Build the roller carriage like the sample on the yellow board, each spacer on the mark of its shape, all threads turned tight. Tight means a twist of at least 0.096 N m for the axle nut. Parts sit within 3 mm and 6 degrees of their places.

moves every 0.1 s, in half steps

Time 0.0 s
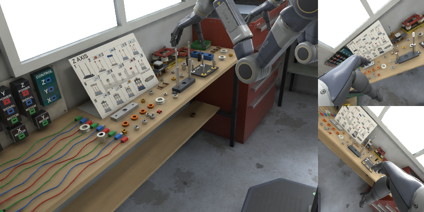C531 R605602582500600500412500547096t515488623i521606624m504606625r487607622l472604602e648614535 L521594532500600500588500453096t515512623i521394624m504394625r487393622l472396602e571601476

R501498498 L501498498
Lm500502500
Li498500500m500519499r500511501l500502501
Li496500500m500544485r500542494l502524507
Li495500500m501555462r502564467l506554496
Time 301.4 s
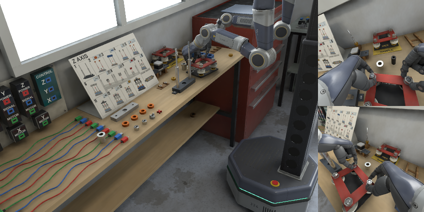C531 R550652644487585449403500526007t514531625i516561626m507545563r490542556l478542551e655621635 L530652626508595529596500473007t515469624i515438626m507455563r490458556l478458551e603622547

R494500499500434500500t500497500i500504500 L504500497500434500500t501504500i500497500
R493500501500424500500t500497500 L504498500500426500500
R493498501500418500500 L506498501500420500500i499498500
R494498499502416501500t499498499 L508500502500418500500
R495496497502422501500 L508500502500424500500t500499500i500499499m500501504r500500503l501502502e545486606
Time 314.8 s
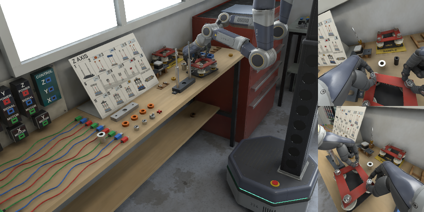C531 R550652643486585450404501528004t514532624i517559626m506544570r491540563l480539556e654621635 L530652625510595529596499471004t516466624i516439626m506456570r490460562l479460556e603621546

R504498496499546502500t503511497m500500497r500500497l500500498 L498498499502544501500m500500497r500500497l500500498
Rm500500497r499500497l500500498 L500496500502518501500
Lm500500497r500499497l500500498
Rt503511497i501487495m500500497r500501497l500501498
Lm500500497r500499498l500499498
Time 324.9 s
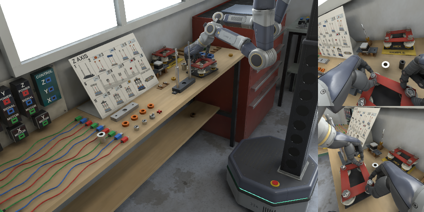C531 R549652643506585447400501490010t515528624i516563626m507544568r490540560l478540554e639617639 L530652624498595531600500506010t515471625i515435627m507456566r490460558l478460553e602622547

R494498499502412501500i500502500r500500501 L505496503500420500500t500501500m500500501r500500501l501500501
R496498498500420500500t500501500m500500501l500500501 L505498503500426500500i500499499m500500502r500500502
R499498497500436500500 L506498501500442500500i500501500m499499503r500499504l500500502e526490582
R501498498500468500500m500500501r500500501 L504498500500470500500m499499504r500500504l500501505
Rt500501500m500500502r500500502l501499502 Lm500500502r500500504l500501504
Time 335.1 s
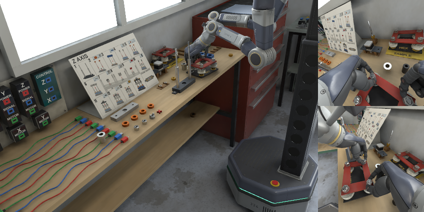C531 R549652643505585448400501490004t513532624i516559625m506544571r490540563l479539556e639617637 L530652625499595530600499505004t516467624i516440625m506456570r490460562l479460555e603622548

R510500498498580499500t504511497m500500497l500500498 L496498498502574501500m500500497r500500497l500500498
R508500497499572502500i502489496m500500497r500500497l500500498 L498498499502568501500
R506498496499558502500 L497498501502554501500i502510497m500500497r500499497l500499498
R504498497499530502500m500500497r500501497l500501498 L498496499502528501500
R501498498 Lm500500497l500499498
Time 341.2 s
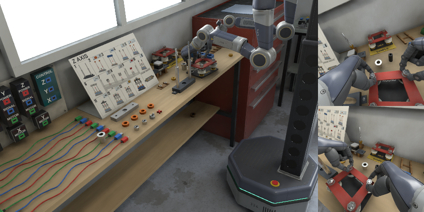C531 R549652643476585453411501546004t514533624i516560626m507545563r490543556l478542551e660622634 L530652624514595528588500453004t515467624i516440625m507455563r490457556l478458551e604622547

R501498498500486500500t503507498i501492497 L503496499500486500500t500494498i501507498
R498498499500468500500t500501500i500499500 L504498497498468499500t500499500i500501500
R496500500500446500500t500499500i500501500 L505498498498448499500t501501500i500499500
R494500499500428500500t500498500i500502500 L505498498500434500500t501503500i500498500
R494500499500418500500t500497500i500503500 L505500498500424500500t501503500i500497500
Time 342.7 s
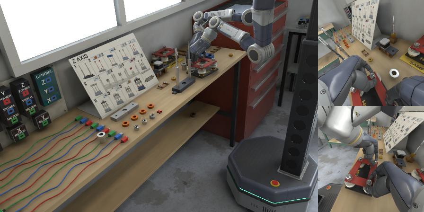C531 R548652642535585460424500435010t515529625i515565625m507544569r490541563l478540557e617604650 L531651624482595526582500558011t515471624i515435626m506456571r490460565l479461558e605621563

Rm500500502r500500502l501499502 L500502500m500500502l500500502
Rm500500502r500500502l501499502 Lm500500502
Rm500500502 Lm500500502r500500501
Rm500500502r500499501
Rm500500502
Rt500504500i500497500m500500503 Lt500497500i500505499
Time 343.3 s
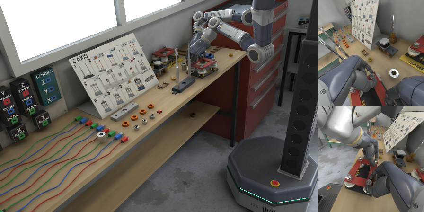C531 R548652643535585460424500435010t515529625i515565625m506543572r490540566l479539560e617604650 L530652624482595526582500558011t515471624i515435626m506456574r490460566l478461560e605621563

Rt500506500i500496500 L501498498t500495500i501507499
Ri500496500 L502498496
R502498496t501500499i501495500 Lt500496500i499500500
R502498496500502500500i501495500 Lt500497499i500503499
R501498498500510500500i501495500 L501500498500508500500t500494498i501508498m500500498r500500498l501500498
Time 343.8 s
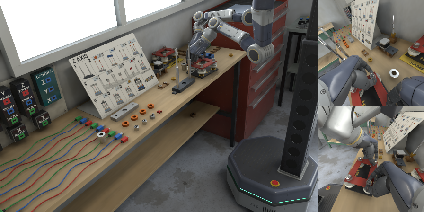C531 R548652642534585459423500436007t515530624i516559626m506543574r490540566l479539560e617604650 L530652624482595526582500557005t516467624i515438626m506456574r490460566l478461560e605621563

R503500499500520500500t501506499i500498499 L502500496500520500500t500490496i502512496m500500497r500500497
R506500501500546500500t501511498i501495498m500500498r500500498l500501498 L500498496500544500500m500500497l501500497
R508500502500574500500t501515496i501491496m500500497r500500497l501500497 L499498497500568500500t500489497i502511497m500500497r500500497
R512500499500588500500m500500497l501500497 L499498497500582500500m500500497r500500497l501500497
R512500499500592500500m500500497r500500497l501501497 L499500497500586500500m500500497r500500497
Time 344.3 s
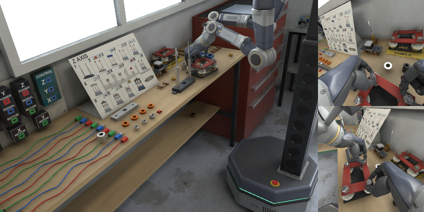C531 R549652643505585448400501491004t513532624i516559625m506544571r490540563l479539557e636616640 L530652624499595530600499504004t516466624i516439626m506456570r490460562l479461555e603622548

R512500499500588500500t503513497i502490497m500500497r500500497l501501497 L498500499502582501500i501512496m500500497r500500497l500500498
R510500498500580500500m500500497 L496500498502572501500m500500497r500500497l500500498
R508500497499568502500t503511497m500500497r500501497l500500498 L498500499500562500500
R504498496499540502500 L498498499500538500500m500500497r500499498l500499498
Ri501488496m500500497r500501497l500500498 L501498498502514501500
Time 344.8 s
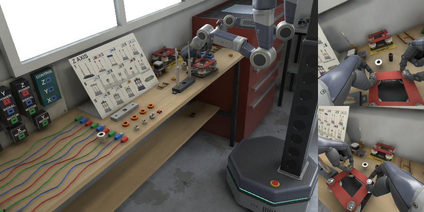C531 R549652643476585453412501547004t514533624i516560626m507544567r490541559l479540553e659622634 L530652624515595527588500453004t516467624i515440626m507456565r490460558l479460552e604622549

R499498497500502500500 L501498498
Rm500500497r500501498l500501498 Lm500499498r499499499l500499499
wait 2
Rt504511497m500501498r499501499l500501499 Lm500500499r500499499l500499499
hold
L502496496
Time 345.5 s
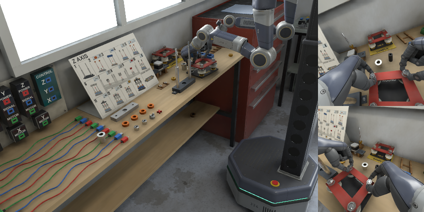C531 R549652643476585453412501547004t514532624i516560625m507545563r490542556l478542551e659622634 L530652624514595527588500453005t516467624i515440625m507455563r490458556l478458551e604622548

hold
hold
R501498498500484500500t502509498i501492497 L502496496500484500500t499492498i501509497r500499500
R498500499500466500500t501503499i501497499 L504498496500466500500t500497499i501503499
R496500498500448500500t500499500i500501500 L504498496500450500500t500501500i500499500r500501500
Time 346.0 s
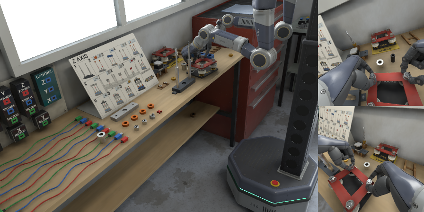C531 R549652643482585450406501535005t515532624i516560625m507545563r489542556l478542550e656621634 L530652624511595529594500465005t515467624i515439626m507455563r490457556l478458551e603621545

R496500498500432500500t500498500i500502500 L505498498500436500500t501502500i500498500r500501500
R494500499502420501500t499496500i499503500e391472526 L504498500500426500500t501503500i499497500
R491500500502412501500 L506498501500418500500t501503500
R492498498500412500500 L506498501500418500500e510502572
R496498500500418500500 L505498503500424500500m500500501l500500501
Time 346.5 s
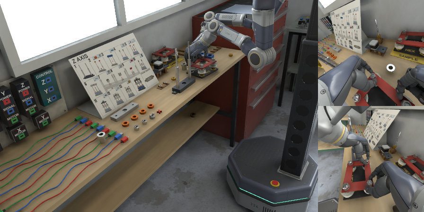C531 R548652642521585451408500461012t515527624i515564626m507545562r489542556l478542550e627612643 L530651623489595530594500534011t516471624i515435626m507455563r490458556l478458551e603622553

R498498499502432501500 L508500502500436500500m500500502r500501502
R501498498502462501500t500501500i500501500m500500501r500500501l500500501 L504498500500464500500t499500500m500503504r500501506l500501503
Rm500499505r500500503l500498504 Lm500500505l501502506
R504500496t501501500m500499504r500499504l501497504 L502500496m500502505l501501504
Rm500499507r500498507l501499504 Lm499500507r500500502
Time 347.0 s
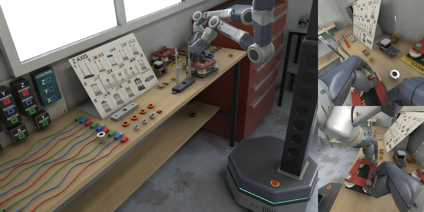C531 R548652642535585461425500434011t514528624i515565626m507544566r490542559l478540554e616603650 L530651624481595525580500560011t515471624i515435626m507456568r490459562l478460556e606621563

Rm500500505r500500504l501500502 Lr500500502l500500502
Rr500500504l500500502 Lm500499504r500500502
Rm499501503l500500502 L502502501r500500502
Rm499500502r500500502 L502502501r500500502l500500502
Rm500500502r500500502l501500502 Lm500500501
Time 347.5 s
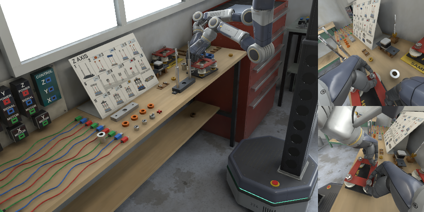C531 R548652642535585461425500434011t515528624i515565626m506544572r490541564l478540557e617603650 L530652624481595525580500560011t515471624i515435626m507456574r490460565l478460559e606621564

Rm500500502
Rm500500502r500499501 Ll501501501
Rt500502500i500498500l500500501 Lt500498500i500503500
Rt500505500i500494500 Lt500495500i501506500
R501498498 L502500496i501507500
Rt500502500i501494500 Lt500495500i500502500
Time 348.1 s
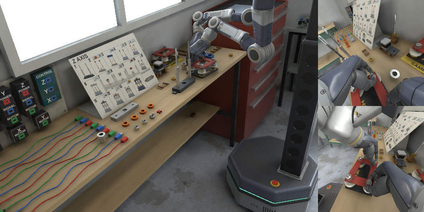C531 R548652642535585461425500434006t515531625i515560626m506544574r490540566l478539559e617603650 L530652624481595525580500560006t515468625i515439626m507457574r490460566l479461560e606621563

Rt500499500i500495500 Lt500499500i501504499
R503500499500506500500t501506498i501495498m500500499 L503500499500506500500t500495498i501508497m500500499r500500499l500500499
R503500499500516500500t501511497i501492497m500500497r500500497l501500498 L501500498500516500500t500491497i502513496m500500497r500500497l500500497
R504500500500540500500t501514496i502489496 L501500498500538500500t500488496i502514495l501500497
R508498502500568500500m500500497r500500497l501501497 L499498497500564500500i502513496m500500497r500500497
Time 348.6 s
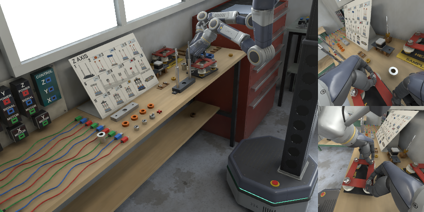C531 R548652642525585454412501453005t515531624i516558625m506544572r490540564l479540557e622608646 L530652624488595528591500541004t516467624i515440626m507456572r490460563l479461557e604622558

R511498501500582500500m500500497r500500497 L499498497500578500500m500500497r500500497l501499497
R512500499500588500500m500500497l501500498 L498500499500582500500t500489497m500500497
R512500499500588500500t503512497m500500497r500500497l500500498 L500500500500582500500m500500497r500500497l500500498
R510502498499580502500 L500500500502574501500m500500497r500500497l500500498
R508500497499574502500t504511497m500500497r500501497l500500498 L500500500502568501500
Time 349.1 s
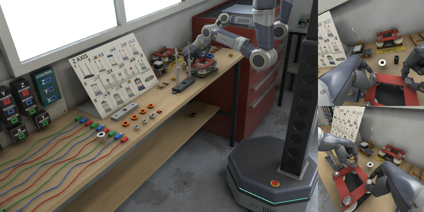C531 R549652643485585450405501530004t514532624i516559626m506544568r490540560l479540554e651621634 L530652624510595529595500468004t516467624i515440626m507456567r491460559l479460554e603621544

R506498496499554502500 L500500500500550500500m500500497r500499498l500499498
R504498497499524502500m500500497r500501497l500501498 L500498500500524500500
Lm500500497r499499498
Ri502488495m500500497r500501498l500501498
Lm500499498r499499499l500499499
hold
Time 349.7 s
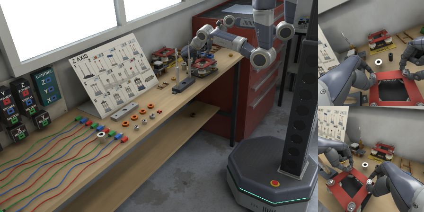C531 R549652643476585453412500547004t514532624i516559625m506544563r490542556l478541551e659622634 L530652624515595527588500453004t515467624i515440626m507455563r490458556l478459552e604622548

Rt504511497m500501499r500502499
R502496496 L504496497r500498499
hold
hold
hold
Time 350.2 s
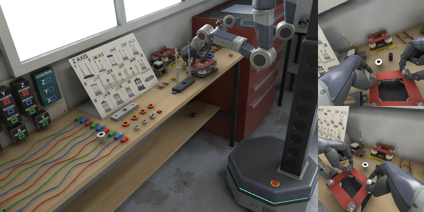C531 R549652642476585453411501547005t514532624i516559625m507545562r490543555l478541551e660622634 L530652624515595527588500453004t515467624i515440626m507455563r490457556l478459551e604622548

R501496498500486500500t502506499i501494499 L504496497500484500500t500495498i501507498
R499496497500466500500t501500500i500499500 L504498497500466500500t501500500i500501500
R496498498500446500500t500498500i500501500 L505498498500448500500t501502500i500499500
R496500500500430500500t500497500i500502500 L505498498500434500500t501503500i500497500
R493500501500418500500t500497500i500502500 L505500498500426500500t501504500i500497499
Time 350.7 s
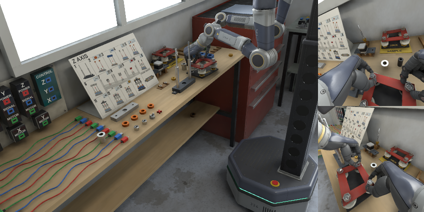C531 R549652642500585447400501502009t514530624i516562626m507545562r490543555l478541551e646620636 L530652623502595531600500496009t515470624i515437626m507455563r490457556l478459551e603621544

R493498501502412501500 L506500501502420501500t500503500i499497499
R494498499502412501500 L504498500500418500500t500501500
R495498497500416500500i500501499 L506498501500422500500
R497498496500436500500 L506498501500440500500m500501505r500500503l500500503
R501498498502468501500 L503498499500470500500m500501504r500502506l500501503
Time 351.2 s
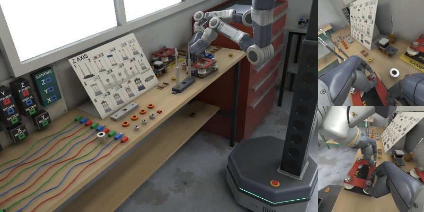C531 R548651642534585459424500436011t515528624i516563625m507545562r490543555l478541551e618605649 L531651624482595526582500557011t515471624i515434625m507456565r490457557l478459553e604621560

R504500497t500501500i499501500m500499505r500498504l500500503 Li500501500m499501508r500504505l501502506
R504500496500500500500m500498507l500499503 Lr500502505
Rm500499508r500498507l501498506 Lr500499503l500500503
Rr500499504l500499504 Lm500500502r500499503l500500502
Rm500501504 Lm500500502r500500502l500500502
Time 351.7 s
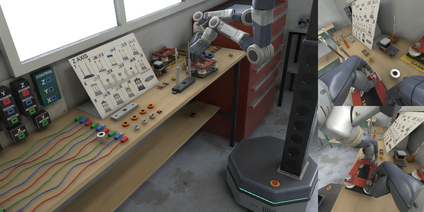C531 R548652642535585460424500435010t515529624i515565625m507544571r490541562l478540557e617604650 L531652623482595526581500558011t515471624i515435625m506457572r490459564l478460558e604621561

Rm500500502r500500502l500500502 Lm500500502
R502498501m500500502 L500500500m500500502r500501501
Rm500500502r500500502
Rr500500502l501500501 L503500499m500499501r500500501
L503500499
hold
Rt500504500i500498500l500499501 Lt499497500i500503500
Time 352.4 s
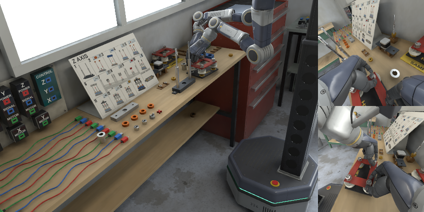C531 R548652642535585460424500435010t515529624i515564625m507544574r490541565l479540559e617604650 L530652624482595526582500558011t515471624i515435625m506456574r490460566l478460559e604621562

R501500498t500505500i500496500r500499501 Lt500496500i501505500
Rt500505500 L502498496t500496500i501505500
Rt500500499i500496500 Lt500496500
R502498496500502500500t500499499i500496500 Lt500501500i500502500
R502498496500510500500i501495500 L503500499500508500500t500496499i500506498r500500499
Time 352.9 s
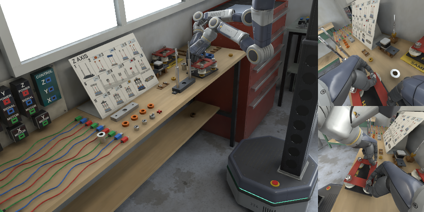C531 R548652642534585459423500436007t515529624i516559626m507544574r490540566l479539560e617604650 L530652623482595526582500557006t515468625i516438626m506456574r490459566l478460559e604621561

R503498499500520500500t501506499i501498499r500500499 L501500498500520500500t500492498i501510497m500500497r500500497l500500498
R506500501500546500500t501512498i501495498m500500498r500500498l500501498 L499498497500546500500t501489497i502512496l501500497
R510500503500574500500t502516496i501492496m500500497r500500497l501500497 L499498497500568500500m500500497r500500497
R512500499500586500500i501492497r500500497l501501497 L499500497500580500500t501489496i502512496m500500497r500500497l501499498
R512500499500590500500t502513497i501491497m500500497r500500497l501501497 L499500497500584500500m500500497l500500498
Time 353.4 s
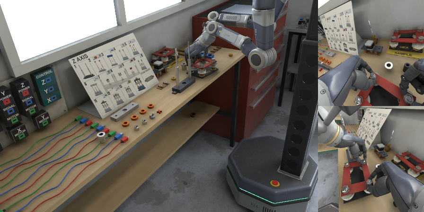C531 R549652642506585448401501490004t514532624i516559625m507544571r491540563l479539557e636616640 L530652623499595530600499505004t516466624i516439625m506456570r490460562l479460556e603622547

R510500498500586500500t503512497m500500497r500500497 L500500500502580501500t500490497m500500497r500500497l500500498
R508500497500580500500m500500497r500500497l500500498 L499500502502572501500
R508500497499570502500m500500497r500500497l500500498 L499498502500564500500m500500497r500499497l500499498
R504498496499542502500 L500498500500540500500
R502498496499514502500m500500497r500501497l500501498
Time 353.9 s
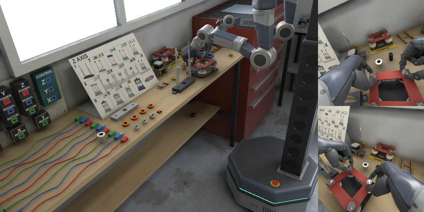C531 R549652642476585453411501546004t514533624i516560625m507544567r491540559l479540554e659622634 L530652623514595527588500453004t515467624i516439625m506456566r490459558l478459553e604622548

Lm500500497r500499498l500499498
R501498498502500501500m500500497r499501498l500501498
L503498499
Lm500499499r499499499
Rm500501498r500502499l500501499
hold
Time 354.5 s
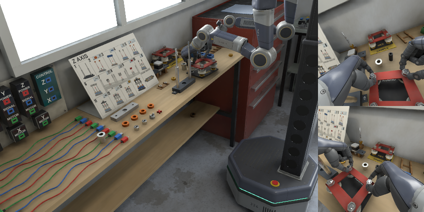C531 R549652642475585453412500547004t514533624i516560625m507545563r490542556l478542551e660622634 L530652623515595527588500453005t515467624i516439625m507455563r490458556l478458551e604622548

R499498497500492500500t502506499i501495499m499500500r500501500 L503498499500492500500t500495499i501506499
R499500497500478500500t500501500i500499500m500499501r500499501l500499501 L504498497500476500500t501500500i500501500m500501500r501500500
R496500498500458500500t500499500i500502500 L504500497500460500500t500501500i500499500
R495502497501438498500t500497500i500503500 L504500497500442500500t501503500i500498499
R494500499500426500500 L504500497500430500500i500498500
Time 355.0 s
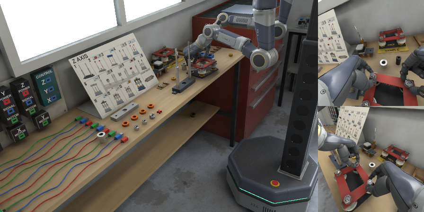C531 R549652642495585448401501510008t515530625i516563625m507544563r490541557l478541552e649620635 L530652623504595530599500488008t515469624i516437625m507456563r491458556l478458551e603621544

R493500501500418500500e389466529 L504500500500422500500
R493500501500414500500t499498500 L506500501500418500500t500502500i499499500
R495498497500416500500 L505498503500420500500e508502573
R496498500502422501500t498500499 L505498503500426500500t500501500m500500502r499501502l500501501
R498498499502448501500 L506500501500452500500
